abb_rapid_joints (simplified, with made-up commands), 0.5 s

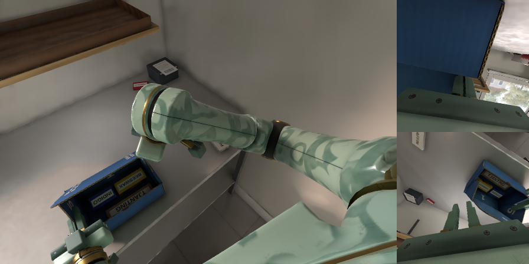R joints 50 19 -54 129 92 -154 80, 431 -65 244, 50 9 -86, -70 62 -34, 18. L joints -15 13 -30 111 -75 -49 104, 415 179 106, 98 17 -9, -17 98 0, 2. Torso joints 332. Base. Camera 135 -35 622, 55 -29 -78, -47 -88 0
T_ROB_R: MoveAbsJ [50.0,18.5,-53.7,129.2,91.9,-153.6,80.4], v10, fine, tool0;
T_ROB_R: g_MoveTo 18.3;
T_ROB_L: MoveAbsJ [-15.4,12.5,-29.9,110.9,-75.4,-49.1,104.2], v10, fine, tool0;
T_ROB_L: g_MoveTo 2.2;
Set_torso [332.2];
Set_base [0.0,0.0,0.0];

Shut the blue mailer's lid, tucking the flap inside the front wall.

T_ROB_R: MoveAbsJ [73.0,12.6,-65.7,108.6,109.1,-140.7,52.4], v200, fine, tool0;
T_ROB_R: g_MoveTo 53.8;
T_ROB_L: MoveAbsJ [-15.4,12.4,-29.7,110.9,-74.4,-48.7,103.5], v10, fine, tool0;
T_ROB_L: g_MoveTo 0.0;
Set_base [0.0,0.1,0.0];
